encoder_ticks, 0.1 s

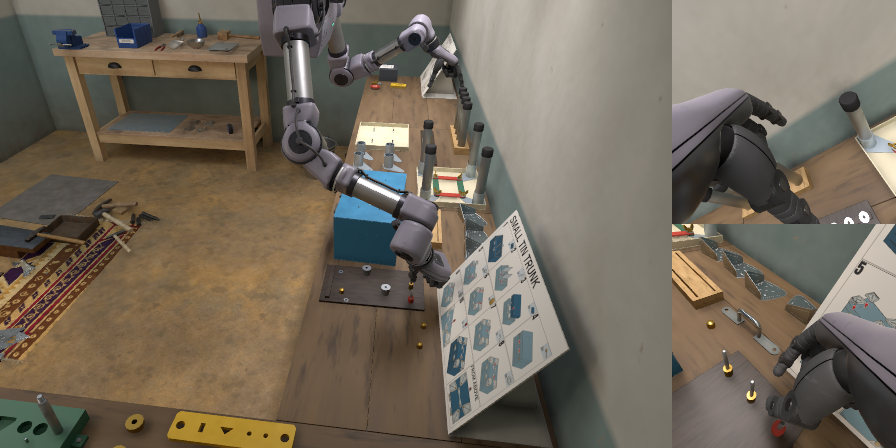R joints 4 39 65 78 -66 -45, 386 -468 868, -24 29 -93, 90 42 -10, 11, tips 15 28 124, 22 65 126, 5 44 74, -11 40 66, -27 38 60. L joints 1 26 127 17 -86 20, 463 357 1123, 5 0 -100, -99 -9 -5, 72, tips 15 12 123, 26 -105 124, 5 -44 75, -11 -40 66, -27 -37 60. Torso joints 636. Base. Camera 295 -1394 1623, -11 83 -55, 99 14 0
2098,2488,2788,2935,1298,1531,11,15,28,124,22,65,126,5,44,74,-11,40,66,-27,38,60,2057,2341,3494,2238,1066,2270,72,15,12,123,26,-105,124,5,-44,75,-11,-40,66,-27,-37,60,636,0,0,2048

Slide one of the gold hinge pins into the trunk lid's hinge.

2090,2483,2792,2931,1305,1531,11,15,28,124,22,65,126,5,44,75,-11,40,66,-27,37,60,2056,2343,3495,2239,1066,2271,71,16,12,123,26,-104,125,5,-43,75,-11,-40,66,-27,-37,60,636,0,0,2048
